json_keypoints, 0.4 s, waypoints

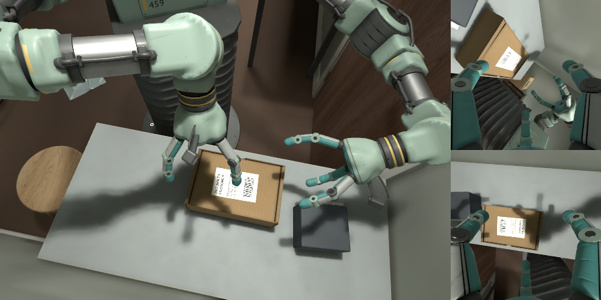R 500 -47 1037, 36 -6 -93, -76 -59 -26, 133, tips 0 -75 146, 64 37 147, -65 38 147. L 581 143 1011, -16 -83 -53, 77 -44 45, 133, tips 0 74 147, 65 -37 146, -65 -37 147. Base. Camera 675 -84 1534, -35 16 -92, 32 95 4
{"right": {"points": [456.7, -39.4, 1149.0, 558.4, -1.6, 1056.9, 441.8, -92.6, 1017.9], "thumb": [0.0, -74.6, 146.3], "index": [64.2, 36.8, 146.9], "middle": [-64.8, 37.5, 147.0]}, "left": {"points": [600.2, 242.5, 1075.1, 640.6, 109.2, 1045.8, 521.9, 176.5, 976.2], "thumb": [0.0, 74.4, 146.9], "index": [64.5, -37.3, 146.4], "middle": [-64.8, -37.2, 146.8]}, "base": [0.0, 0.0, 0.000]}

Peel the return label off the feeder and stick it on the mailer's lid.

{"done": true}
